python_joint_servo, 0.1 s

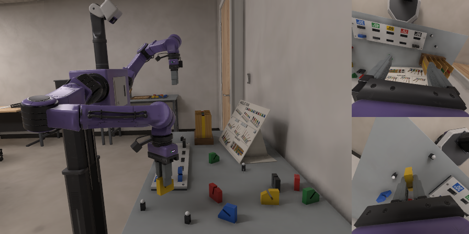R joints 138 101 34 115 47 103 119, 388 -455 127, 0 -1 -100, -74 67 0, 18. L joints 153 47 56 116 98 109 -159, 386 175 408, 0 0 -100, 0 100 0, 94. Torso joints 819. Base. Camera 496 -1172 472, -8 98 -19, 100 8 -5
right.servo_j([2.400, 1.754, 0.588, 2.007, 0.816, 1.790, 2.080])
right.gripper.move(0.018)
left.servo_j([2.676, 0.821, 0.976, 2.032, 1.702, 1.896, -2.767])
left.gripper.move(0.094)
torso.move(0.819)
base.move(0.000, 0.000, 0.000)

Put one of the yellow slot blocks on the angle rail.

right.servo_j([2.398, 1.617, 0.570, 2.117, 0.914, 1.730, 1.781])
right.gripper.move(0.000)
left.servo_j([2.676, 0.822, 0.976, 2.032, 1.702, 1.895, -2.767])
